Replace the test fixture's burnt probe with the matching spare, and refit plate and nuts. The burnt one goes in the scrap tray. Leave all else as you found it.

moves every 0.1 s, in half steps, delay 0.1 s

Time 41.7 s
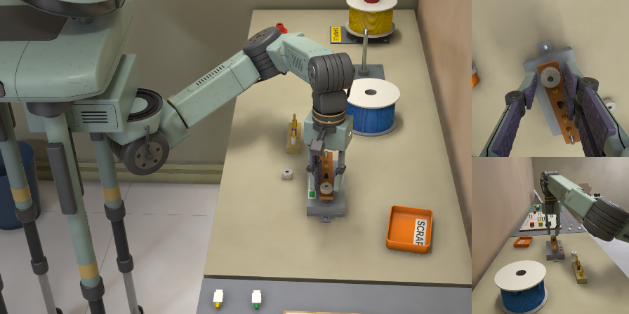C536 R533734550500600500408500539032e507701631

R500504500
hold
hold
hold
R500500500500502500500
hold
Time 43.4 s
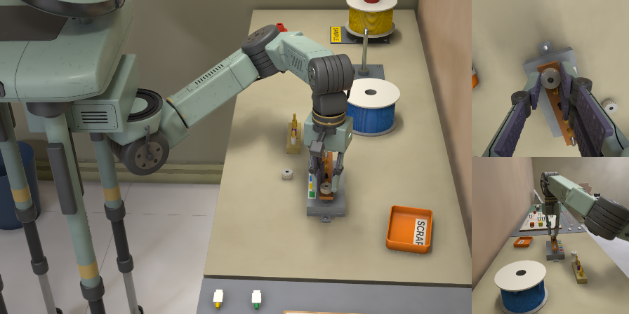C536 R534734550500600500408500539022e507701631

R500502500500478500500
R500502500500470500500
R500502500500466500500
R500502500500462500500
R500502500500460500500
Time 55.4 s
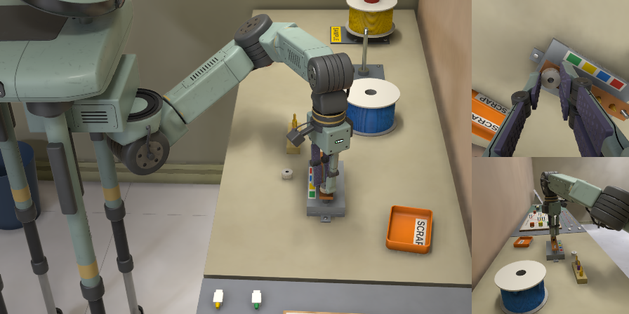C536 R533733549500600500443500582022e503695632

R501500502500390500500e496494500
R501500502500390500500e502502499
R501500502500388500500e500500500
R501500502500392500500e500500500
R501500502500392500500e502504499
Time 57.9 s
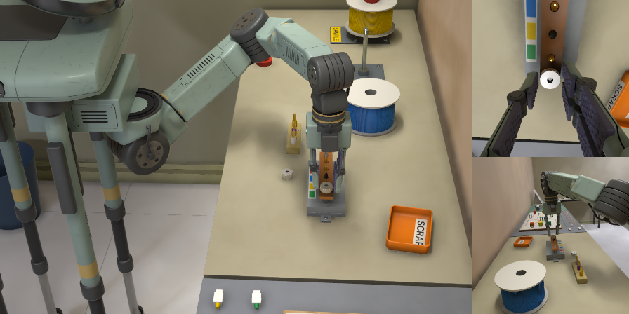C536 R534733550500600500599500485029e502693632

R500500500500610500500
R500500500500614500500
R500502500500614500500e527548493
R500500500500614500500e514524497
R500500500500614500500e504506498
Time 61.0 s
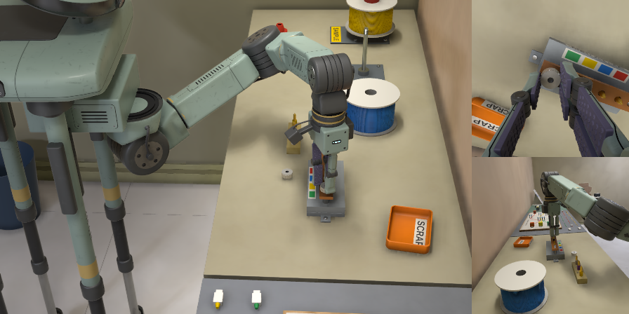C536 R534733550500600500455500589022e506699631

R500500500500388500490
R500500500500386500500e487480501
R500500500500386500500e500500500
R500500500500386500500e500500500
R500500500500386500500e502502499
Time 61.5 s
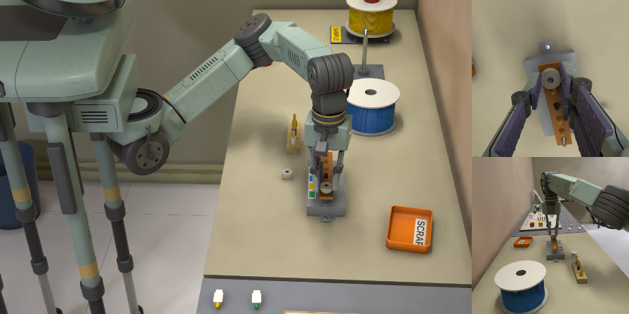C536 R534733550500600500400500507022e503694632

R500500500500388500500e500500500
R500500500500388500500e500500500
R500500500500386500500e501502502
R500500500500388500500e498498501
R500500500500386500500e500502500
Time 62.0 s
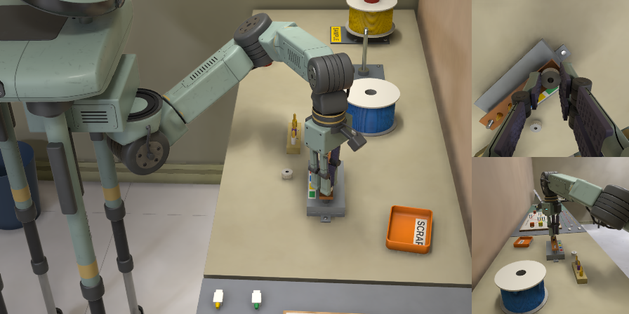C536 R533733550500600500443500418022e503694632

R500500500500386500500e504508500
R500500500500388500500e502502499
R500500500500388500500e503504501
R500500500500386500500e500500500
R500500500500386500500e500500500
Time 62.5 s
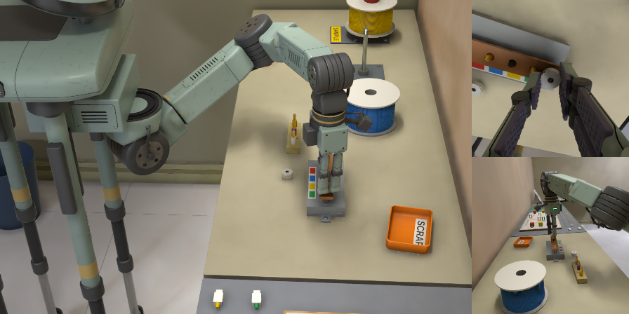C536 R533733550500600500541500409022e503695632

R500500500500388500500e502502499
R500500500500386500500e497496499
R500500500500386500500
R500500500500392500510e476462499
R500500500500430500507
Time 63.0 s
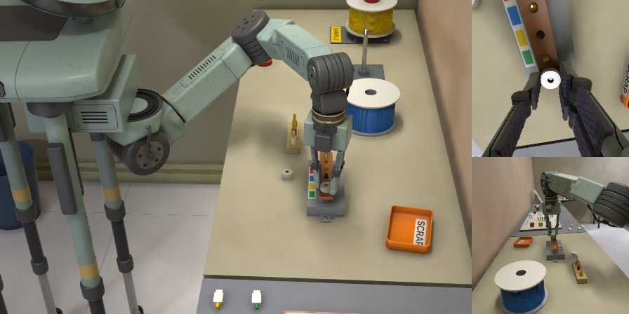C536 R533733550500600500599500487023e500691632

hold
R500498500500496500500
R500498500500508500500
R500500500500546500500
R500502500500588500500
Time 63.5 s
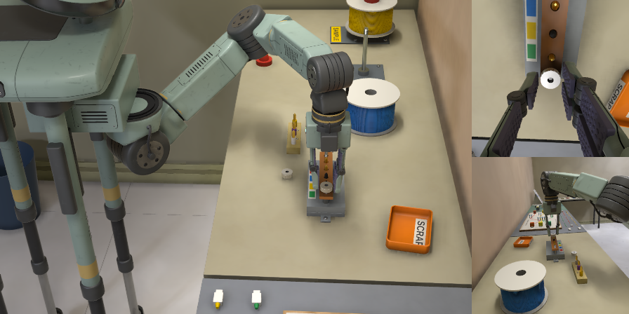C536 R533733550500600500599500484029e500691632

R500502500500608500500
R500500500500614500500e532550493
R500500500502614499500
R500500500502612499500
R500500500500612500500e509514496
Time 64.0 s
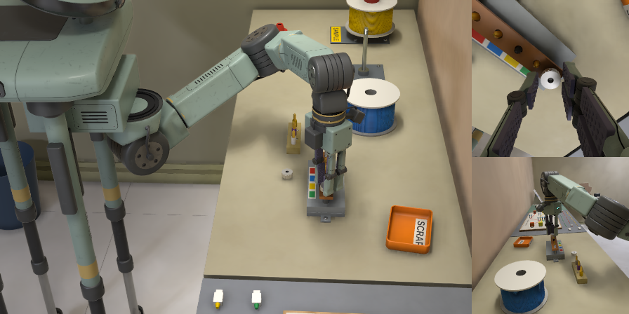C536 R533733550500600500539500408029e508703631

R500500500500612500500e504506498
R500500500500610500500e500500500
R500500500500614500500e496494502
R500500500500612500500e500498500
R500500500500610500500e500500500
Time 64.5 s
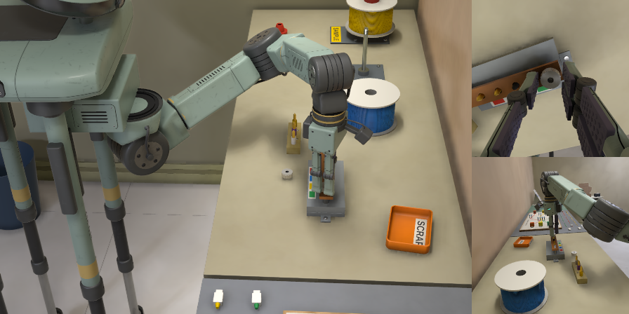C536 R533733550500600500441500419029e508703631

R500500500500614500500e502504499
R500500500500612500500e498496501
R500500500500614500500e502504499
R500500500500612500500e500500500
R500500500500614500500e500500500
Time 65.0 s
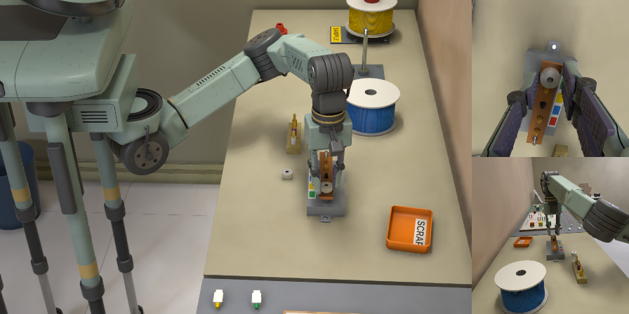C536 R533733550500600500400500509029e508703630

R500500500500612500500e498494501
R500500500500614500500e502504499
R500500500500612500500e500502500
R500500500500612500500e498496501
R500500500500614500500e500498500
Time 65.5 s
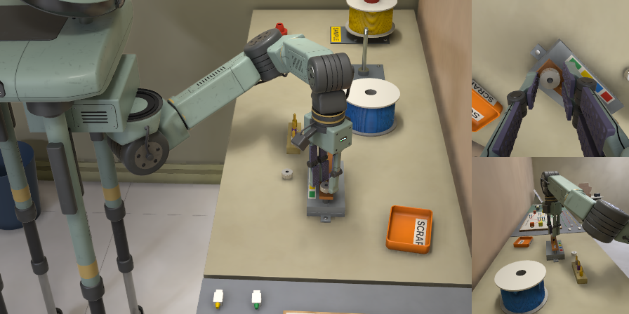C536 R533733550500600500456500590029e508703631

R500500500500614500500e500500500
R500500500501614502500e501502497
R500500500500614500500e497494499
R500500500500610500500e504506498
R500500500500612500500
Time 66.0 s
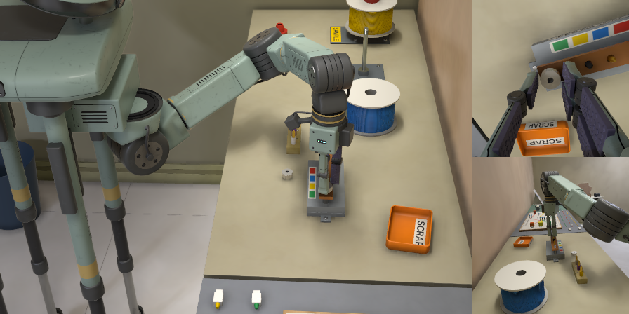C536 R533733550500600500555500584029e508703631

R502500499500606500500e513524495
R500500500500570500500
hold
hold
hold
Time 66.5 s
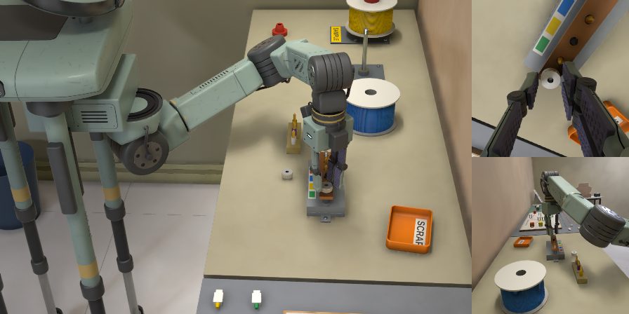C536 R533733550500600500589500546029e510707630

R500502500500498500500
R500502500500496500487
R500502500500496500500
R500500500500488500500
R500500500500452500500e487476505
R500500500500412500500
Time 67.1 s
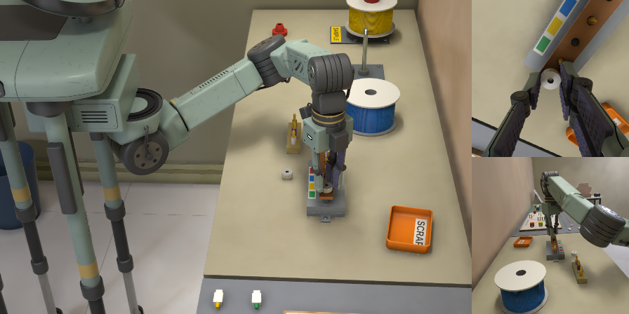C536 R533733550500600500585500553023e509705630

R500500500500390500500
R502500499500386500490
R501500502500390500500
R501500502500386500500e484474502
R501500502500386500500e491486499
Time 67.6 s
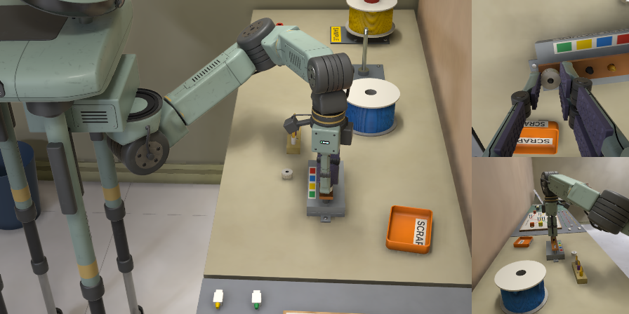C536 R533733550500600500503500600022e503695632

R501500502500388500500e497496499
R501500502500386500500e502502499
R501500502500388500500e500498500
R501500502500386500500e502502499
R501500502500388500500e500500500
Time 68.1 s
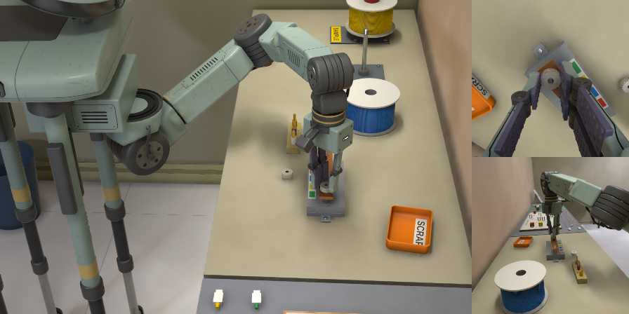C536 R533733549500600500416500553022e503695632

R501500502500390500500e500500500
R501500502500386500500e502502499
R501500502500386500500e500498500
R500500500500386500500e502502499
R500500500500388500500e498498501
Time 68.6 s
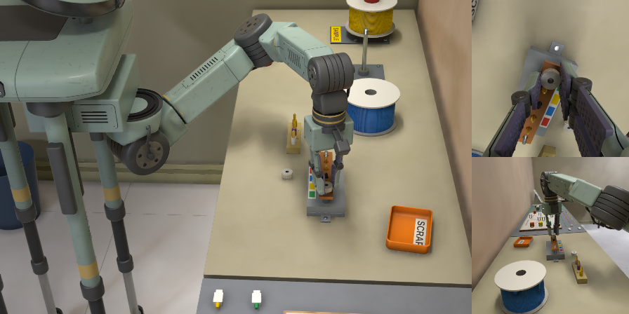C536 R534733550500600500411500455022e503695632

R500500500500390500500e500500500
R500500500500388500500e502502499
R500500500500386500500e498498501
R500500500500386500500e500502500
R500500500500388500500e500500500
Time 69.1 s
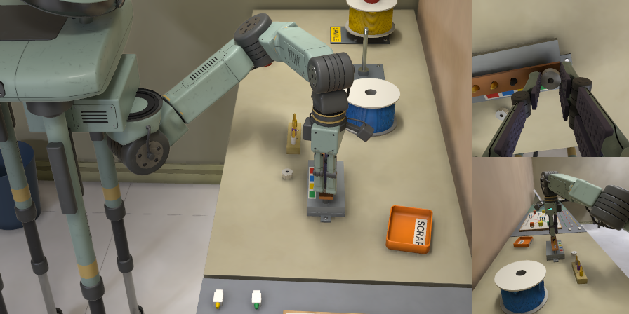C536 R534733550500600500492500400022e503695632

R500500500500388500500e502500499
R500500500500388500500e502502499
R500500500500388500500e499498498
R500500500500388500500e501500497
R500500500500388500500e496490500
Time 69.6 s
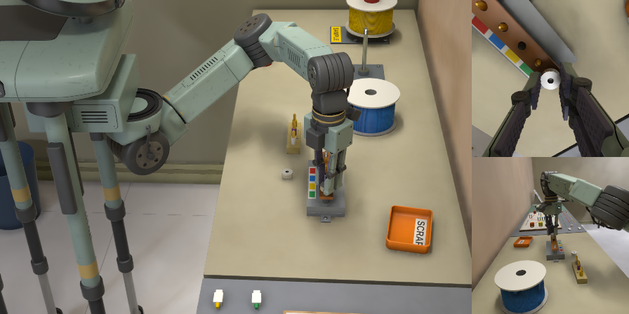C536 R533733550500600500581500441022e503695632

R500500500500394500500
R500496500500432500500
R500492500
R500492500500496500500
hold
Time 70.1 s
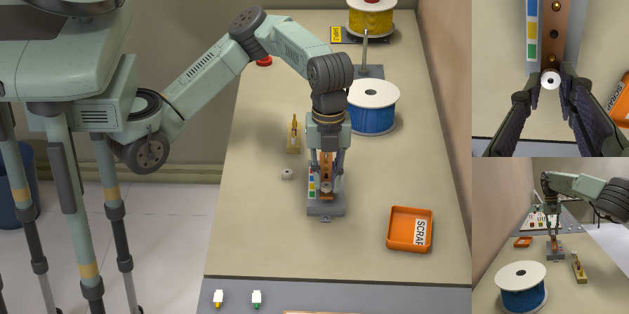C536 R533733550500600500600500498022e500690632

hold
R500496500
R500500500500500500510
R502500499500500500507
hold
hold
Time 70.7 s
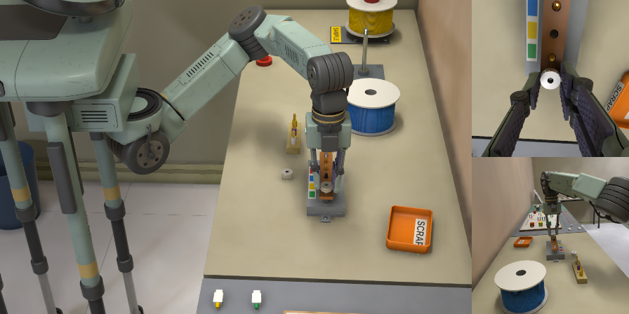C536 R534733550500600500600500498029e500690632

R498502501500508500500
R498500501500546500500
R500500500500588500500e527542497
R500502500500610500500
R500502500500616500500
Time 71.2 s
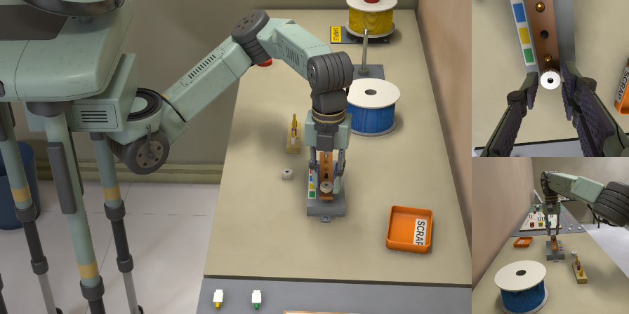C536 R533733550500600500590500457029e504697632

R500500500500614500500
R499500498500614500500e517528493
R500500500502614499500e508514494
R500500500502612499500e499496498
R500500500500614500500e502502499
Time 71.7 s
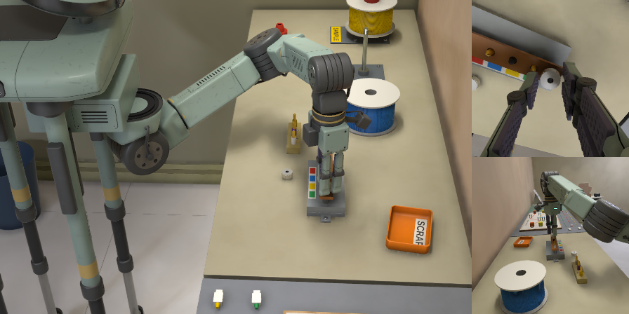C536 R533733550500600500508500400029e508703630

R500500500500614500500e500500500
R500500500500612500500e500500500
R500500500500612500500e498496501
R500500500500612500500e502504499
R500500500500612500500e500502500
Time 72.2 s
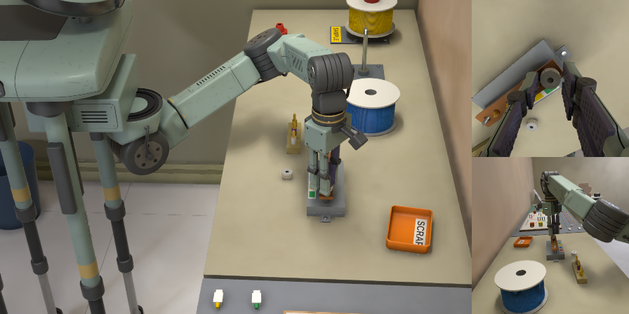C536 R533733550500600500418500443029e508703631

R500500500500614500500e498496501
R500500500500606500487e498496501
R500500500500566500500
R500500500500516500500
R500500500500456500500
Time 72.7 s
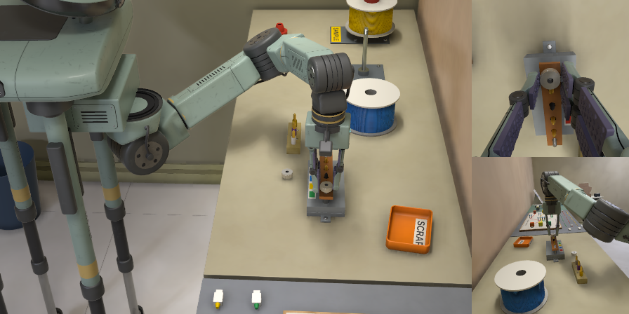C536 R533733550500600500402500520023e508703631

R500500500500410500500
R500500500500390500500
R500500500500386500490
R500500500500386500500e487478501
R500500500500388500500e500500500
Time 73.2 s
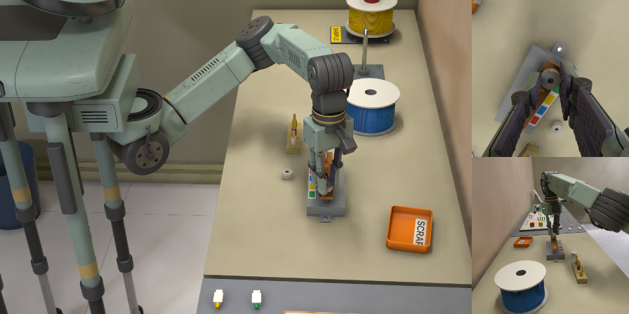C536 R534733550500600500420500440022e503694632

R500500500500388500500e500500500
R500500500500386500500e502502499
R500500500500386500500e500500500
R500500500500386500500e500500500
R500500500500386500500e500502500
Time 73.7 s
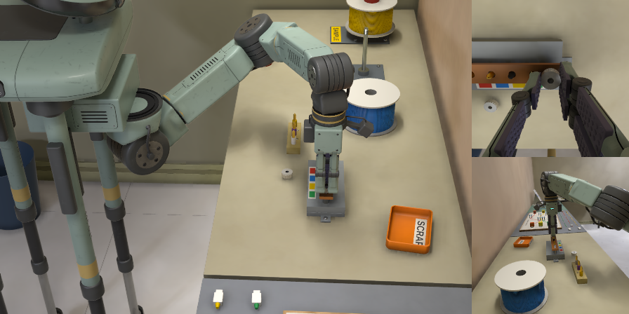C536 R533733550500600500511500401022e503695632

R500500500500386500500e498496501
R500500500500386500500e500500500
R500500500500388500500e494490500
R500500500500388500500e494490500
R500498500500394500500e494490500
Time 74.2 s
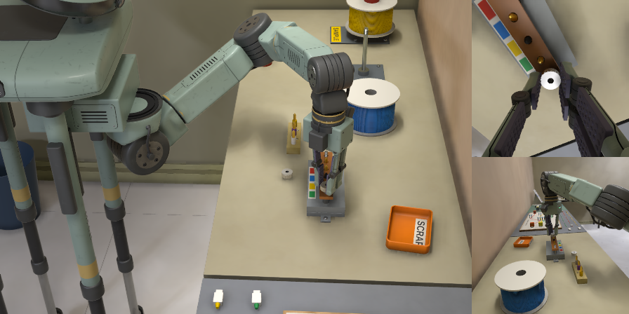C536 R533733550500600500591500458022e502693632

R500496500500430500500
R500494500
R500494500
R500498500500500500500
hold
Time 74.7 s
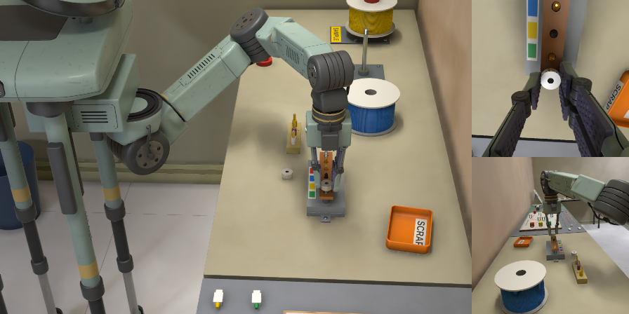C536 R533732550500600500600500498022e501691631

hold
R492484506
R480470515
R455474534500502500500
R436492548500504500500e466504555
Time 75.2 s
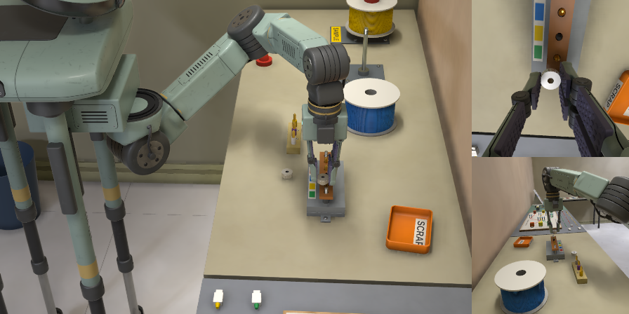C536 R529728553500600500600500498022e498690635

R424512557501506502500
R427526554
R449550538501504502500
R470570521501506502500
R488566507e508534518
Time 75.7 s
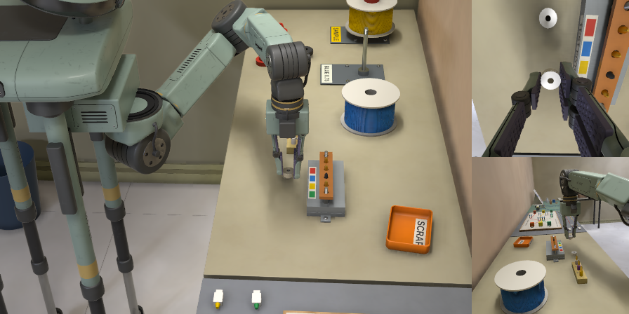C536 R514738564500600500600500493022e490695649

R496550502500504500500
R500534500500504500500
R500522500
R500512500
R500504500500500500510
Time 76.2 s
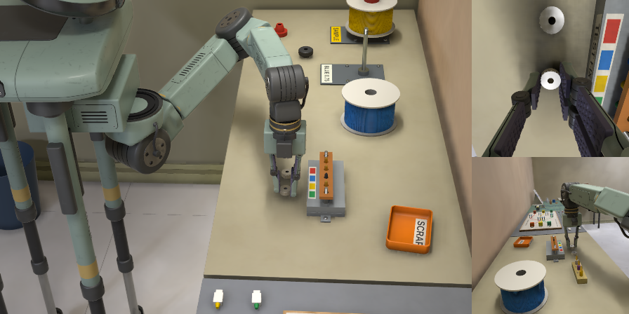C536 R513747564500600500600500491022e492699651

hold
hold
hold
hold
hold
R500480500500500500507
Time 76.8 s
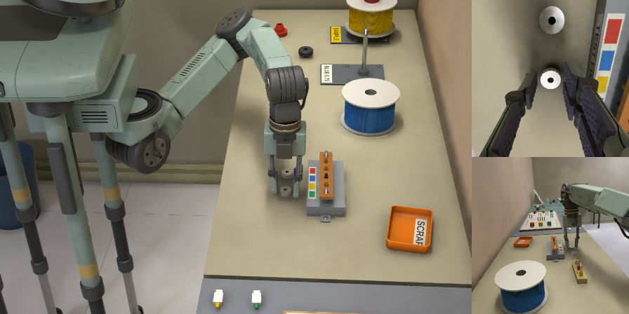C536 R513747564500600500600500491032e492699651

R503456501
R509434501
R522426502
R551442503e511488480
R578470505
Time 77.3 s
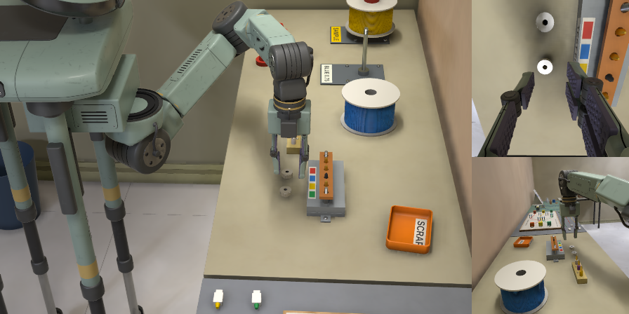C536 R519731565500600500600500491039e491694647

R589494506500500500500
R580508506
R551526503
R524538501
R504536500
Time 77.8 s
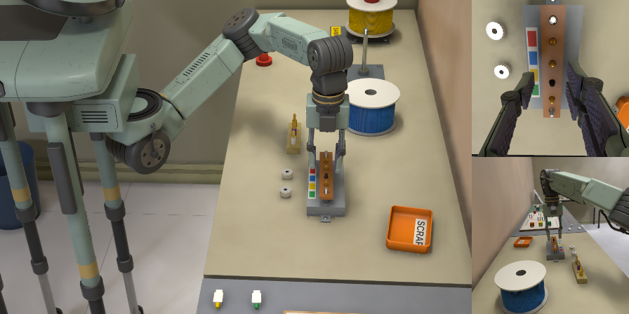C536 R535735566499600500600501491039e496697644

R501524502
R500512500
R500504500
hold
R500500500500500500483
hold
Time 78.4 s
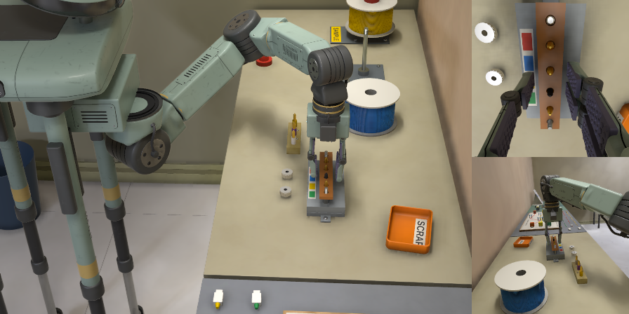C536 R535738566500600500600500491039e497698645

hold
hold
hold
hold
hold
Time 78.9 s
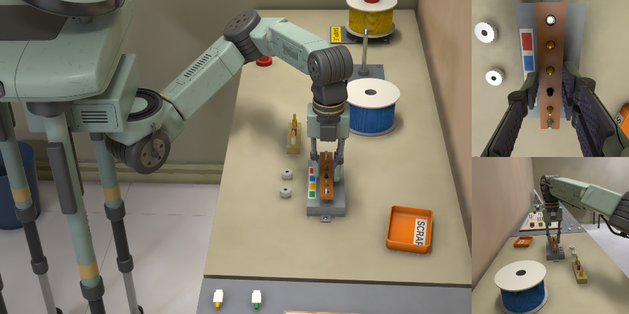C536 R535738566500600500600500491027e497698645

R500500500500500500490
hold
hold
hold
hold
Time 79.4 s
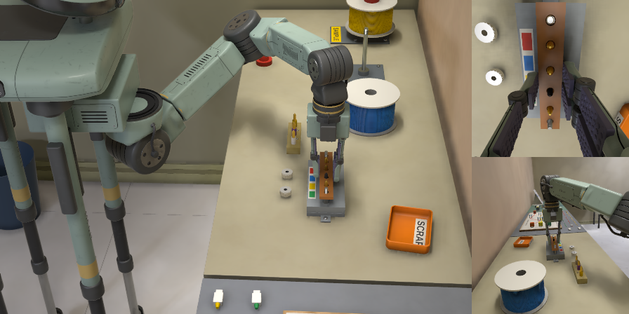C536 R535738566500600500600500491027e497698645

R500484500e501500497
R504466500
R524458496
R552464494
R579486493
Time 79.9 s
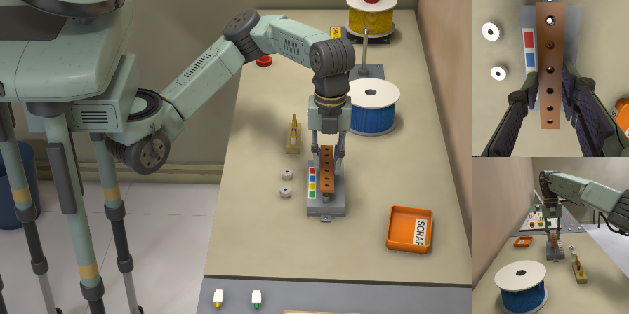C536 R538731565499600500600501491027e498696641

R592510492
R570546493
R537574496e520540502
R513576499
R503560501499500498500
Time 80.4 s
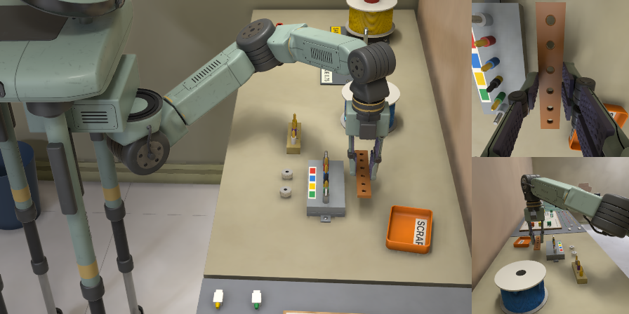C536 R555741564499600500600501491027e505703636

R500538500
R500526500
R500514500
R500504500500500500512
hold
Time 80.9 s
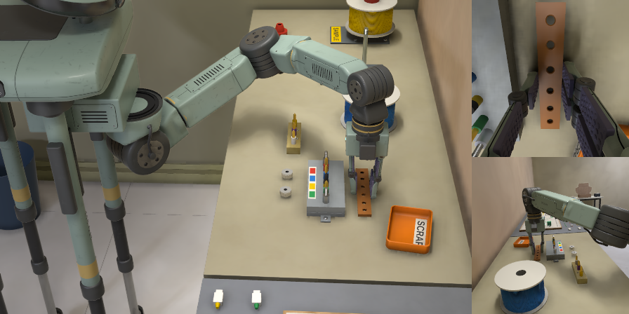C536 R555749564500600500600500491027e505705637

hold
hold
hold
hold
R500484500
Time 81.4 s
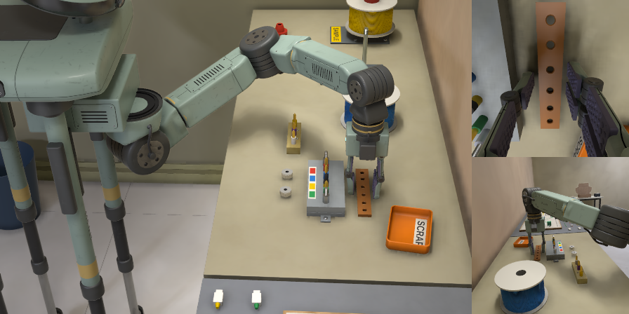C536 R555749564500600500600500491039e505705637

R500464500
R499444498
R500436500
R500438500
R501448502500508500500
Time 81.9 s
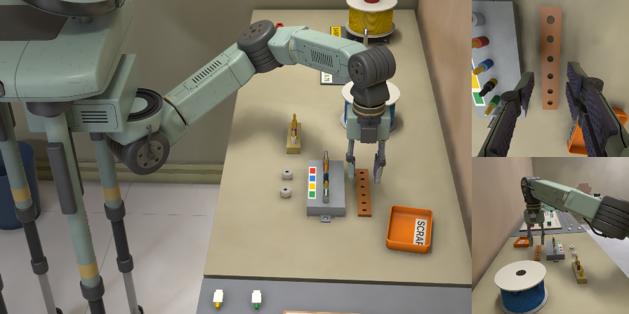C536 R555735564500600500600500491039e504699634

R500470500500546500500
R500488500500588500500e516524496
R500498500500610500500
R500498500500614500500
R500496500500612500500e503504497
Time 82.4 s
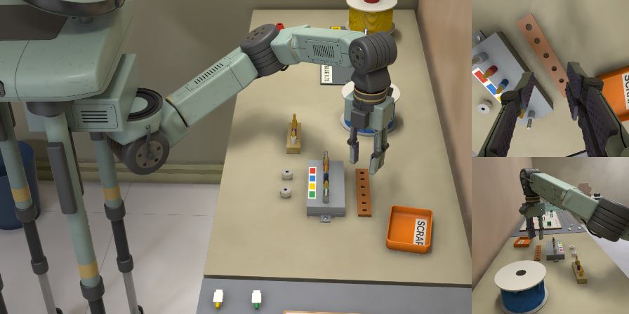C536 R555731564500600500568500426039e507703633

R500498500500616500500
R500496500500614500500e497496499
R500498500500612500500e497492499
R500496500500614500500
R500496500500614500500e498498501
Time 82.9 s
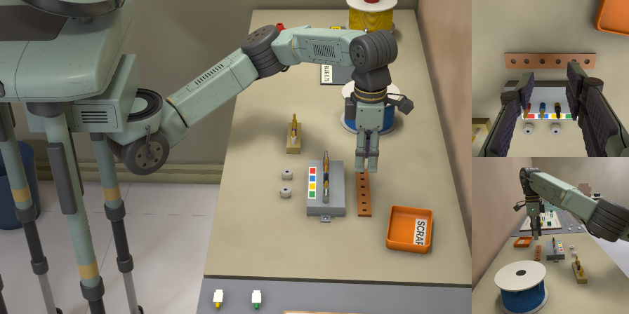C536 R555730564500600500471500404039e507703633

R500496500500614500500
R497496499499610498479e498498501
R487500499500580500500
R470500501500552500500
R455500501500536500500e486496523
